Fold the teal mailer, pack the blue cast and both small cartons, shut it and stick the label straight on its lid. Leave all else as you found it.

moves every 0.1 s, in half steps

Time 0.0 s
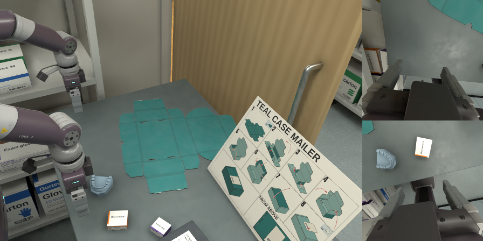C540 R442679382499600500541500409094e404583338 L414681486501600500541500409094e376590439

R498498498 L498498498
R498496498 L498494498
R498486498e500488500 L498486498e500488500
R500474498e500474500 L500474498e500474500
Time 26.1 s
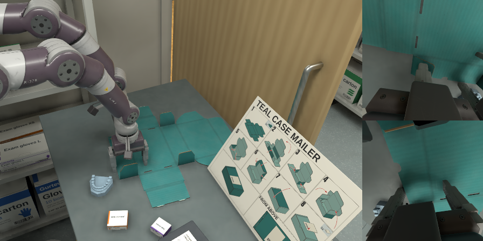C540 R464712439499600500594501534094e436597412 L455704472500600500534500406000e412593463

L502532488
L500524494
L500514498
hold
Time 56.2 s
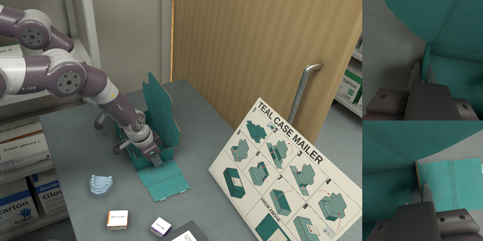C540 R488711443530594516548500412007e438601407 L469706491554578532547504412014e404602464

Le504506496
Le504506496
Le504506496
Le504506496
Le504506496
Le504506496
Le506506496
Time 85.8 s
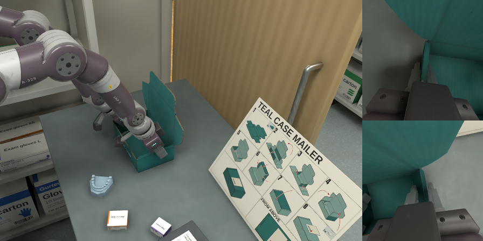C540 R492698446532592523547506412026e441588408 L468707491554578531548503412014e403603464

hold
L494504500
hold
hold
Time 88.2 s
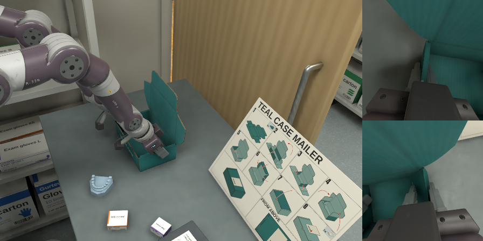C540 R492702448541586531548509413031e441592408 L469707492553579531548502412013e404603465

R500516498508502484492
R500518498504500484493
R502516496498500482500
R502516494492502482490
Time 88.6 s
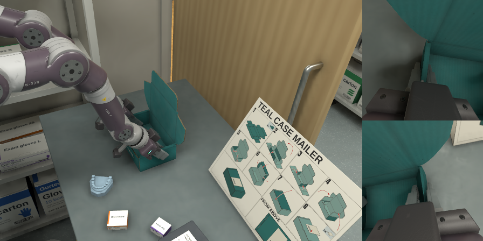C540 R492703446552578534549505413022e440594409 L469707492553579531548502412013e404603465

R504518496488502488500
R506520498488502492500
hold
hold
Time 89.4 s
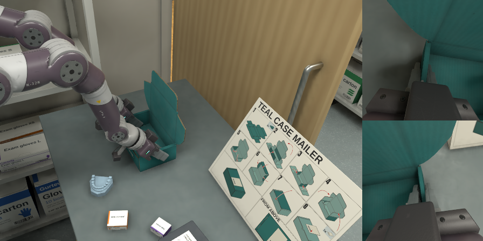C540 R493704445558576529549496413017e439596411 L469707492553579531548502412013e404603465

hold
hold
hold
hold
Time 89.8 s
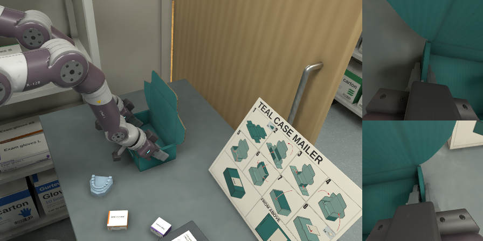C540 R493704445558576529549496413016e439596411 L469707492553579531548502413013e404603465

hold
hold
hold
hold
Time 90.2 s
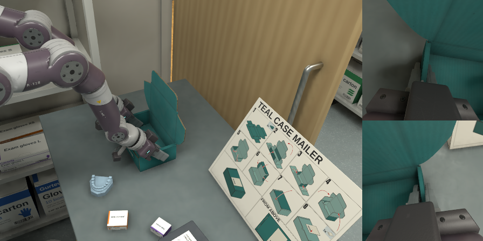C540 R493705445558576529549496413016e440596411 L469707492553579531548502413013e404603465

R502512502498502500510
R502514502498500500504
R504510502
R502506500498502500489
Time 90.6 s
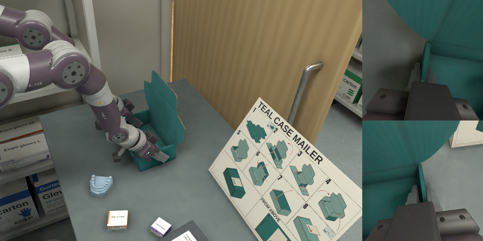C540 R493706446558577529549495413021e440598412 L469707492553579531548502413013e404603464

R502510500
hold
R502512502498500498500
R502514500498500498492
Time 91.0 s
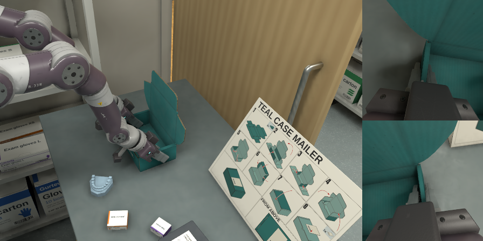C540 R493706445557577529549496413017e440598411 L469707492553579531548502413013e404603465

R502518500
R502522500496502498504
R502528500
R502532500
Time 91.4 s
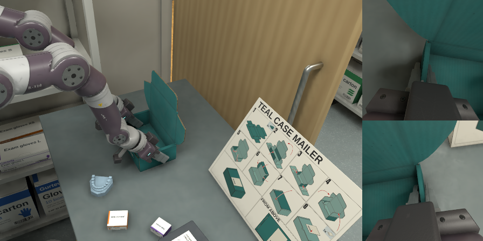C540 R493707445558576529549496413016e440599411 L469707492553579531548502413013e404603465

R500532500
R500534502
R500536502
R502536502
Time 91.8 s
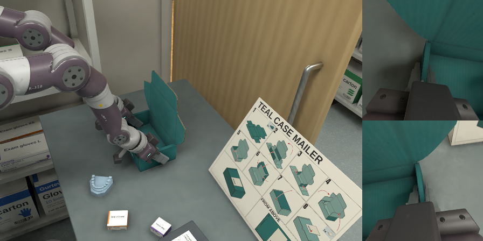C540 R493708445557577528549496413016e440600412 L469707492553579531548502413013e404603465

R502536502
hold
hold
hold
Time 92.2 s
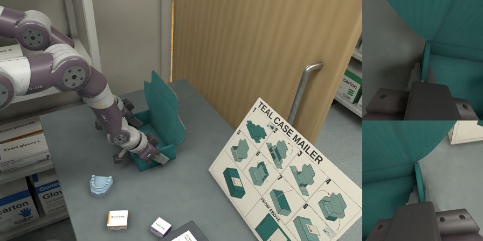C540 R493709445556578527548496413015e441600412 L469707492553579531548502413013e404603465

R502532502496498492500
R504532500492500490500
R504532500490500488500
R502532500490500488508
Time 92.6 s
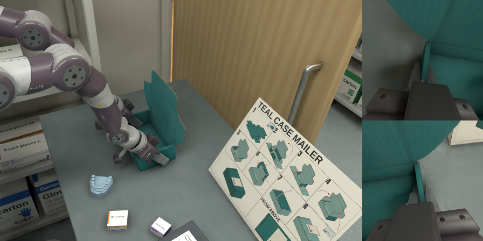C540 R493709444558578524549491413017e440600413 L469707492553579531548502413013e404603465

R502530500492500490500
R502530500494502492510
hold
R502526502
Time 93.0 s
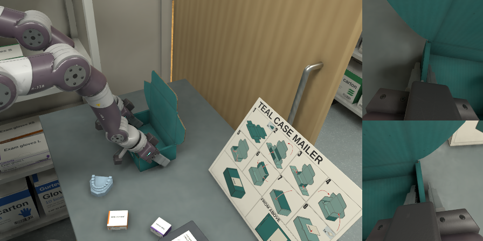C540 R494709444559578522549487414027e440600414 L469707492553579531548502413013e404603465

hold
hold
R502526502502502492492
hold
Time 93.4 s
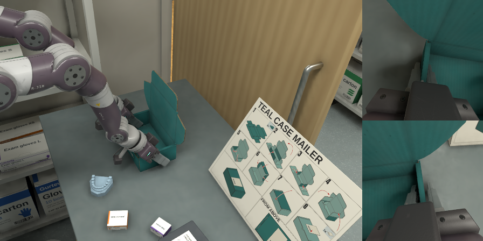C540 R493709444559578522550487414019e440600414 L469707492553579531548502413013e404603465

hold
hold
hold
R502510506510504498493 L500510504506500498500
R500498508518504502491 L500500506510500496500
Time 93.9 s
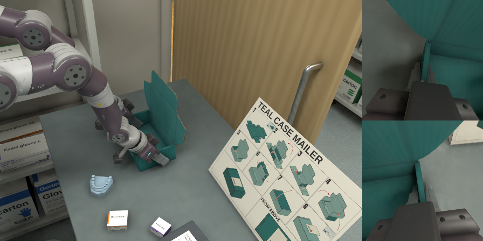C540 R493709445556579524549492413016e440600413 L469707492553579531549502413013e404603465

R500492506516502498500 L502496506510500494500
R498490502510500494500 L500496504
R484492490504502494500 L488498494506502498500
R472496478502506496496 L480502486504504502506
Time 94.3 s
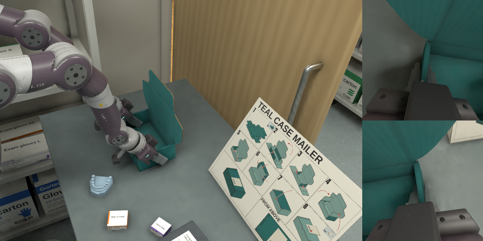C540 R491708444557577528547497412014e440598411 L469706491556576532547503412014e402602464

R478496484498504496505 L482502490506504502500
R490498492496500496514 L488504498506500504514
hold
R498496498 L496498500
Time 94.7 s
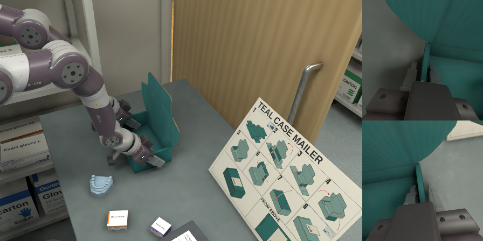C540 R490708442559576527546495411028e438597412 L467706490555577533546506411028e402601463

R488474496 L488476494
R474450490 L478450486
R458428481 L462426476502500498500
R452420471500502502509 L452418479502502500500
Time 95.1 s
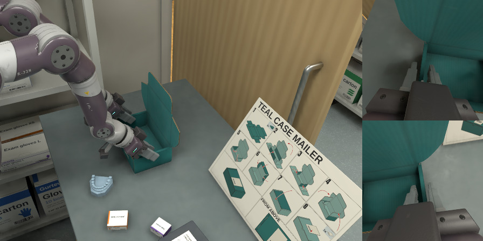C540 R484696440559576527546495411028e435587410 L461695487556576534546506411028e399591460

R465438444504504516500 L450432519506508508500
R475464418508508530521 L451452559512516516503
R451488425505520542500 L463472560516532526500
R413502443501534552519e488454478 L472482540516546534503e492480522
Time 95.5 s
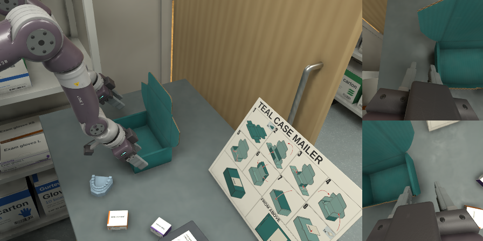C540 R474689426542587525536510407070e432573399 L452685496550581532527520406032e391579465

R391506457495542556500 L472484530514554536500
R388508461489542556519 L472482524512556534500
R400524467485538548500 L474486520510550530500
R414536473484532538500 L480488518508544526500
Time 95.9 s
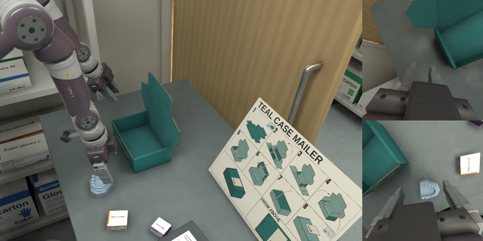C540 R452692418513599510503510400094e429567399 L447682501540589521483530406032e390573472

R430540479484526532500 L482490518508540526504
R458524487488516520500 L480490520508544526500
Re524502526 L476490522508548528500
R494498498 L470486524508554528500
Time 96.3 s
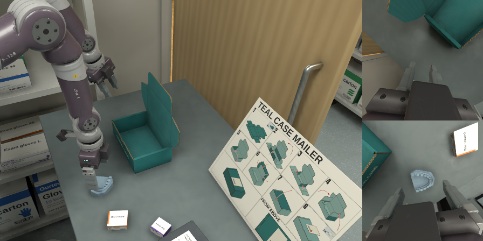C540 R445697416502600502492503400094e432570404 L443680506528595514446528421036e393568478

Re520496516 L468482526506556528504
Re520496516 L472484526504558528500
Re520498516 L476484526502558526500
Re520496516 L484488518502538516500
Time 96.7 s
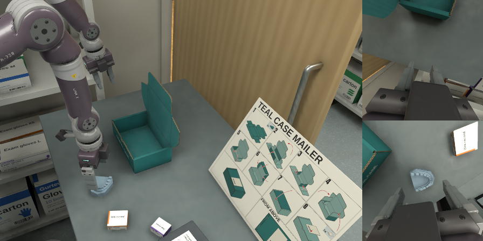C540 R444697416502600502492503400094e432570404 L437677511513599508414515452040e392567482

Re520496516 L492496506500514506500
Re520496516
Re520496516
Re520496516
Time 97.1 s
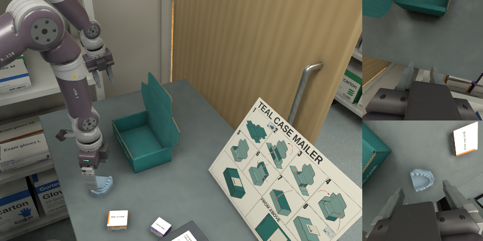C540 R444697416502600502492503400094e432570404 L437676512512599507412514454040e392567482

Re520496516
R498500496
R498498494 L498498498
Re520496514
Re520496516
Re520496516 L498498498
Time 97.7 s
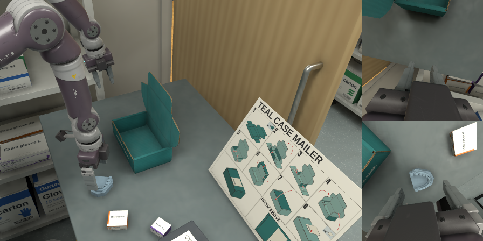C540 R444697415502600502492502400094e432570404 L437676512512599507412514454040e392567482

Re520496516
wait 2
R500536500498500502500
R500568500496498504500
R498570500
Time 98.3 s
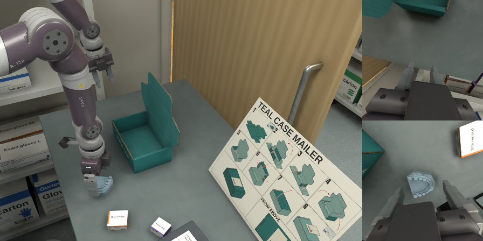C540 R444706416500600500493500400094e435577407 L437676512512599507412515454040e392567482

R498552500e508552510 Le502500500
R498532500e502532504
R498514498e498518500 Le502500500
R498504498e500508500
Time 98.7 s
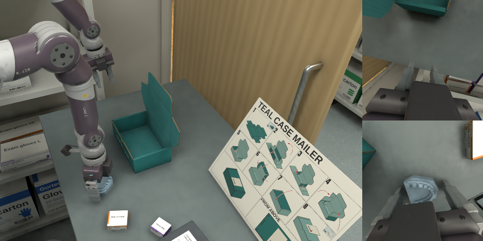C540 R444712416500600500493500400094e436585408 L437676512513599508412515454040e392567482

Re502502500
hold
R500500500500500500460
R500498498500500500460
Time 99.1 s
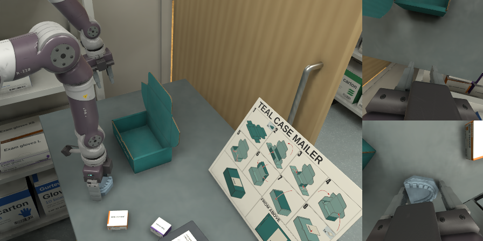C540 R444712416500600500493500400070e436585408 L437676512512599507412514454040e392567482

R498498498500502500460
R498498500500502500490
R500490500500500500490
R502452506500496498490
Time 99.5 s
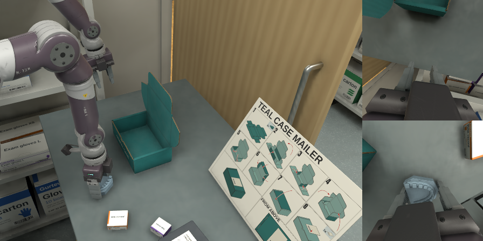C540 R444711416500600500493500400069e436585408 L437676512512599507412514454040e392567482

R506412516500494498500
R513404542500488498500
R523422568500480498500
R531442588500474498500
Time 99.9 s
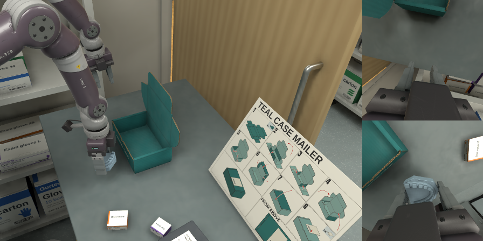C540 R448693427502600501505501400069e429571407 L436676512512599507412514454040e392567482

R537460602500472496500
R535478606500470496500
R533488606502468496500
R535494606504468494500
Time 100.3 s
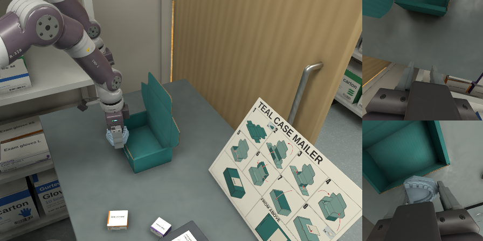C540 R456689451504600501528500404069e427574415 L437676512512599507412514454040e392567482

R537498606504470494500
R545504603504472496500
R549508593504476496500
R531506554502486496500
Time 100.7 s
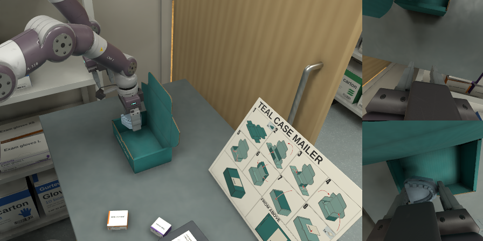C540 R466690471506600503545500411069e429589424 L437677512512599507412514454040e392567482

R512500518
hold
hold
hold
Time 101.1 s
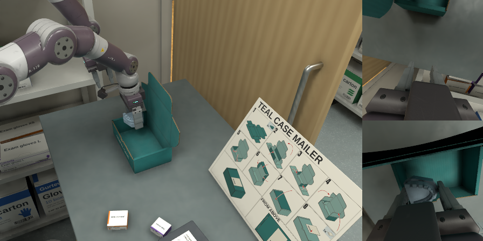C540 R466690472507600503546500411069e429591425 L437676512512599507412515454040e392566482

hold
R500542496
R500582494502500502500
R500586494
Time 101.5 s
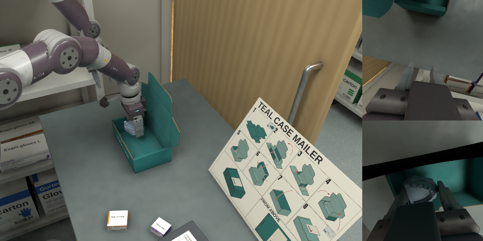C540 R467702472506600503546500411069e430598426 L437676512512599507412514454040e392567482

R500572496
R498548498
R498526498500500498514
R498510498
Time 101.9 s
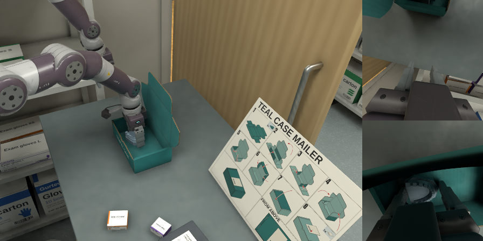C540 R467711472506600503546500411084e431607427 L437676512512599507412514454040e392567482

hold
hold
R498490496
R498446496
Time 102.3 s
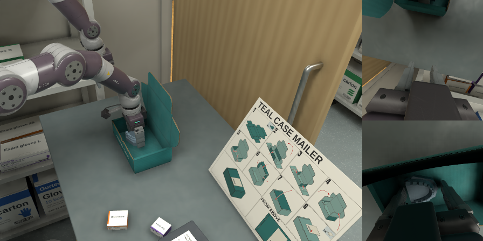C540 R466709472506600503546500411083e431607427 L437677512512599507412514454040e392567482

R498402492500498500500
R496392470500490502500
R495410444498480502500
R495448412496468502500
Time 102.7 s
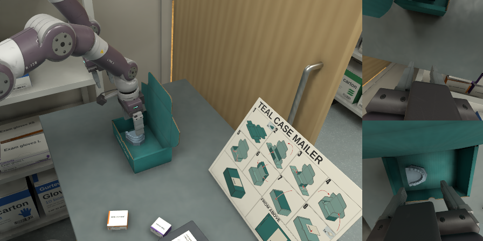C540 R466689464506600504555500417083e430587422 L437676512512599507412514454040e392567482

R495484386496458502500
R496502374496452502500
R494504370496452502500
R492502372494452502500
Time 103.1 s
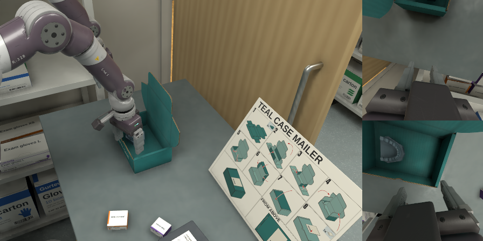C540 R465689438504600504580500441083e433575410 L437676512512599507412514454040e392567482

R492502372494452502500
R494504372494452502500
R494504374496452502500
R494510372496452502500
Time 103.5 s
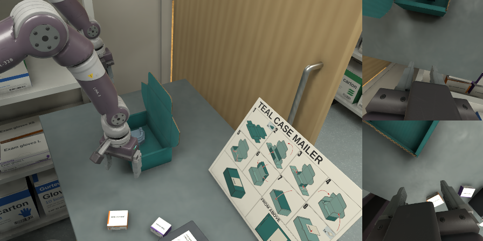C540 R464690411501600503596499473083e436569396 L437676512512599507412514454040e392567482

R494518374494454502500
R494528378494454500500
R491536388496458500500
R493524430496476500500
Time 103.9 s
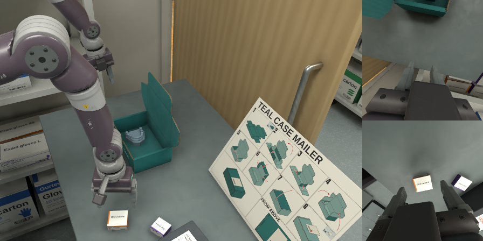C540 R463696387500600502600500504083e442571382 L437676512512599507412514454040e392567482

hold
R496500496498498500500
hold
hold
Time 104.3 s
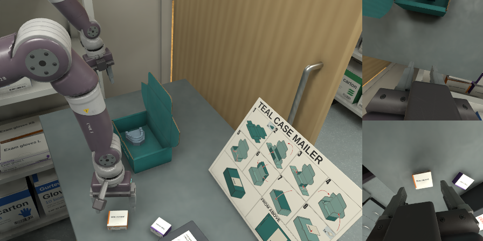C540 R462697386500600501600500506083e443572380 L437676512512599507412514454040e392567482

hold
hold
R502532498
R502562496
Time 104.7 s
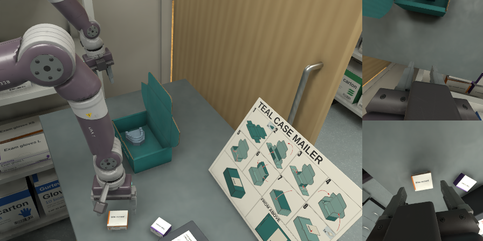C540 R463699386500600500600500506083e445574380 L437676512512599508412515454040e392567482

R500564496498500500500
R500550498
R498532500
R498516500500500500460
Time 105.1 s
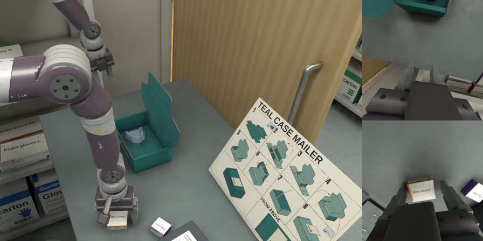C540 R463711386500600500600501506083e449584382 L437676512512599507412514454040e392567482

R498504500502500500460
R498500500502500500460
R498498498500500498460
R500490500500498498490
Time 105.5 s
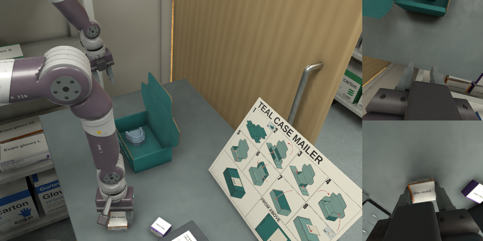C540 R463712386500600500600500506053e450585382 L437676512512599507412514454040e392567482

R502452512500496500490
R504414530500494500490
R509416564500490500500
R515440594500484500500
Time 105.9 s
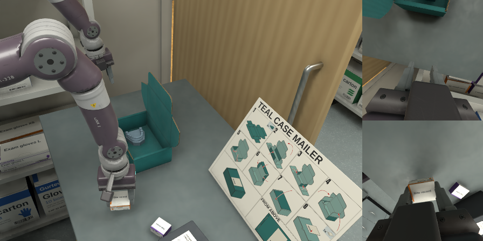C540 R465697396501600500599500512053e444574385 L437676511512599508412514454040e392567482

R521454612500480498500
R521460616502478498500
R519470618502478500500
R515480618502478500500
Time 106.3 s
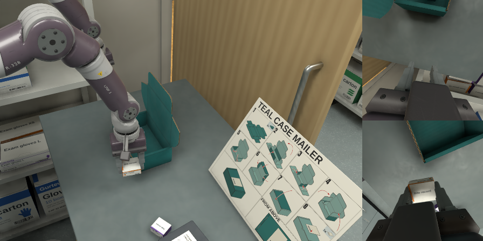C540 R470690421501600499596499528053e438572398 L437676512512599507412514454040e392567482

R512488622504478498500
R514494622504478498500
R525502620502478498500 L498498498
R533508608502482498500
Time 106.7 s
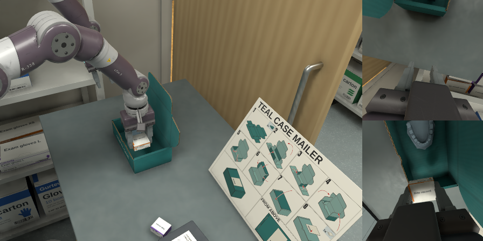C540 R475690447502600500590498543053e437581411 L437676512512599508412515454040e392567482

R523508566504488498500
R508502520
R500498500502500498500
hold
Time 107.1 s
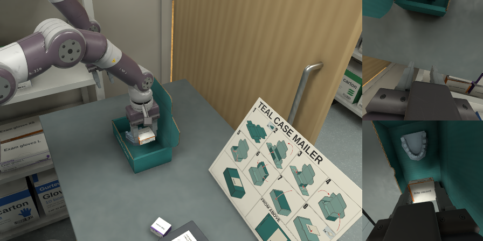C540 R477690452503600502589497546053e437586415 L437676512512599507412515454040e392566482

R498498498
R500504500
R500538502
R498574504
